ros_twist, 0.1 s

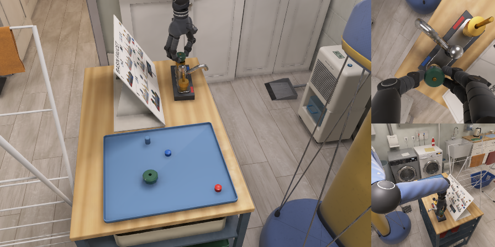R 490 -675 102, 0 0 -100, 92 39 0, 37, tips 0 -29 176, 15 29 178, -15 32 178. Camera 881 475 837, -25 -68 -69, -94 34 0

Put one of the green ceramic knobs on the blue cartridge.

twist: {linear: {x: 0.000, y: 0.001, z: -0.013}, angular: {x: 0.00, y: 0.00, z: 0.00}}
gripper: {position: 0.022}
thumb: {thumb_x: 0.000, thumb_y: 0.000, thumb_z: 0.000}
index: {index_x: 0.000, index_y: 0.000, index_z: 0.000}
middle: {middle_x: 0.000, middle_y: 0.000, middle_z: 0.000}
